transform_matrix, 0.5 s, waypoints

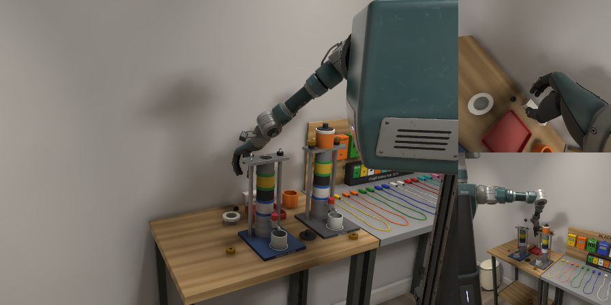R 396 -601 153, -1 0 -100, 82 -57 -1, 32, tips 15 23 125, 24 71 125, 6 70 126, -10 40 66, -22 39 59. Base. Camera 169 578 595, 22 -93 -29, -97 -23 -1
matrix: 0.567 0.823 -0.009 0.396 0.823 -0.567 0.003 -0.601 -0.002 -0.009 -1.000 0.153; gripper: 0.032; thumb: 0.015 0.023 0.125; index: 0.024 0.071 0.125; middle: 0.006 0.070 0.126; ring: -0.010 0.040 0.066; little: -0.022 0.039 0.059
base: 0.000 0.000 0.000

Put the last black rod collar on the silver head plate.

matrix: 0.342 0.939 -0.008 0.428 0.940 -0.342 0.001 -0.609 -0.002 -0.008 -1.000 0.050; gripper: 0.031; index: 0.024 0.070 0.125; little: -0.021 0.039 0.059
